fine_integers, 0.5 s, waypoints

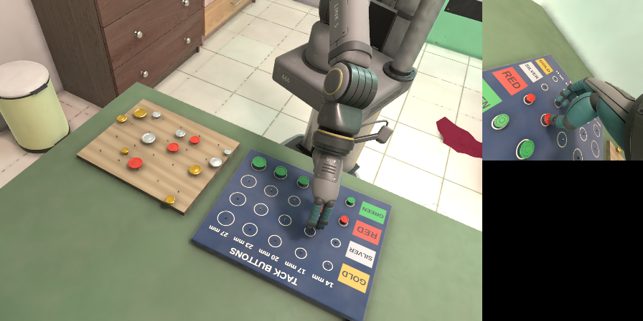R 513 330 36, 2 2 -100, 87 50 3, 26, tips 12 20 104, 20 59 105, 5 59 105. Base. Camera 863 470 553, -48 -45 -75, -74 66 7
51274,33010,3647,15670,27110,407,2637,1189,2027,10364,1975,5927,10548,493,5921,10496,0,0,0

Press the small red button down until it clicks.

51768,31245,6005,16012,26789,421,2719,1288,2007,10466,1972,5934,10546,495,5929,10492,-17,15,1
